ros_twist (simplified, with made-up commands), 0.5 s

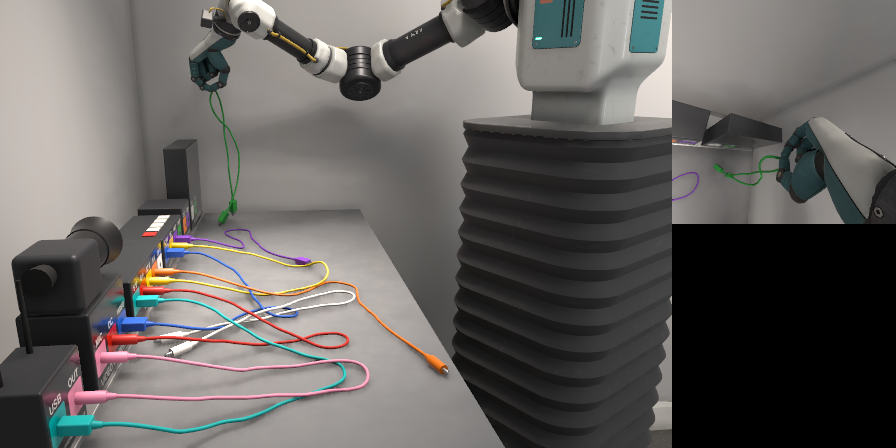R 394 -638 1097, -23 -13 -96, 50 -87 0, 0, tips 17 43 107, 19 54 109, 7 45 63, -10 43 56, -22 42 51. Base. Camera 915 535 1132, -57 -78 -26, -81 59 0

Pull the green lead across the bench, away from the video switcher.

twist: {linear: {x: 0.000, y: 0.002, z: 0.003}, angular: {x: 0.00, y: -0.01, z: 0.00}}
gripper: {position: 0.000}
thumb: {thumb_x: 0.000, thumb_y: 0.000, thumb_z: 0.000}
index: {index_x: 0.000, index_y: 0.000, index_z: 0.000}
middle: {middle_x: 0.000, middle_y: 0.000, middle_z: 0.000}
ring: {ring_x: 0.000, ring_y: 0.000, ring_z: 0.000}
little: {little_x: 0.000, little_y: 0.000, little_z: 0.000}
cmd_vel: {linear: {x: -0.140, y: 0.057}, angular: {z: 0.001}}
